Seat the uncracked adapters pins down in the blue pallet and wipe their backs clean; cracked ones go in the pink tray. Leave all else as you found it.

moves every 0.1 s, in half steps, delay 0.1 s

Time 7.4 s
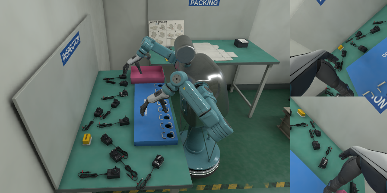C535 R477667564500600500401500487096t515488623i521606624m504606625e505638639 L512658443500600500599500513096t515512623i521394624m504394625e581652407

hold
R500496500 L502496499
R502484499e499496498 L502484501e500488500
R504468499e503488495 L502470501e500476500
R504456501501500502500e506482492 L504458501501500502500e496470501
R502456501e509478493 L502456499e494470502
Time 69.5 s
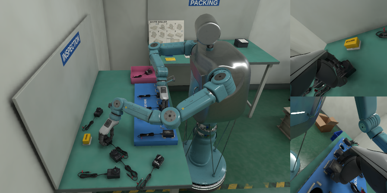C535 R530695501500600501505501400033t515523624i521571625m504571625e517636595 L448705438500600500562500578035t515477624i521428625m504427625e531656428

R500508500 Lt502475493i499519496m500510498
R500508500 Li499520495m500511497
R500508500 Lt503475492
R500500500 Lt503474492
hold
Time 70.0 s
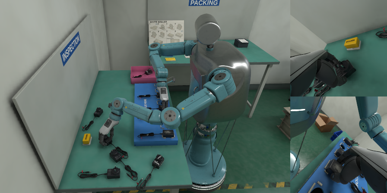C535 R530696501499600500505500400033t514523624i521570625m504571625e518637595 L448704438500600500562500578033t515477624i521429625m504428625e531656428

hold
hold
hold
hold
hold
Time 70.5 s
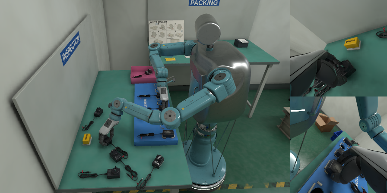C535 R530696501500600501505501400033t514523624i521570625m504571625e517637595 L448705438500600500562500578033t515477624i521429625m504428625e531657428

hold
Rt503528491
hold
hold
hold
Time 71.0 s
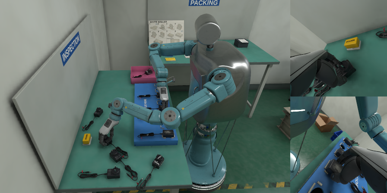C535 R530696501500600501505501400033t514523624i521570625m504571625e517637595 L448705438500600500562500578033t515477624i521429625m504428625e531657428

hold
hold
hold
hold
Rt504527491 Lt502473492m501509498
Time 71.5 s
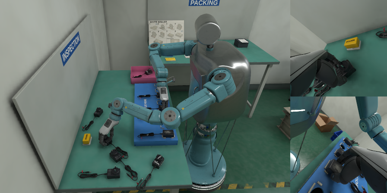C535 R530696501500600501505501400033t514523624i521570625m504571625e517637595 L448705438500600500562500578033t515477624i521429625m504428625e531657428

hold
Rt502517496i500489497m500494498 L500492500
Rt500503500i500498500m500499500 L500470500
Rt499499500i500501500m500501500 L500446500
R500498500t499499500i500502500m500502500 L502424506503502503500
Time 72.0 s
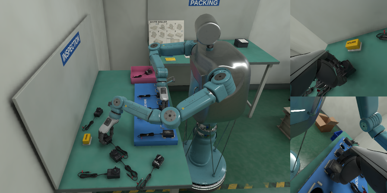C535 R530696501500600501505501400035t515521624i521571626m504572625e517637595 L448700438500600500562500578033t515477624i521429625m505428625e531656427

Rt499499500i500502500m500502500 L508414512510504508500
Rt500498500i500502500m500503500 L512412522519506516500
R500488500t500493500i500507500m500507500 L517422533527508524500
R500464500t501491500i500509500m500509500 L521434540533510528500e531510454
R490440501496504495500m500506500 L522446542535512530500
